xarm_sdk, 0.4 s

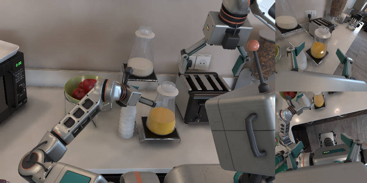R 308 70 1516, 24 0 -97, 0 -100 0, 144. L 653 145 1194, 54 -72 -44, -80 -60 0, 125. Camera -448 420 1943, 82 -17 -54, -13 -98 12
right.set_servo_cartesian([307.9, 70.2, 1515.5, 179.9, -13.8, 0.1])
right.set_gripper_position(849)
left.set_servo_cartesian([652.7, 144.9, 1193.8, 179.4, -63.9, -52.5])
left.set_gripper_position(740)

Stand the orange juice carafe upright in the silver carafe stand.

right.set_servo_cartesian([308.0, 70.2, 1515.5, 179.8, -13.8, 0.3])
right.set_gripper_position(850)
left.set_servo_cartesian([653.1, 144.8, 1192.1, 179.6, -64.0, -52.6])
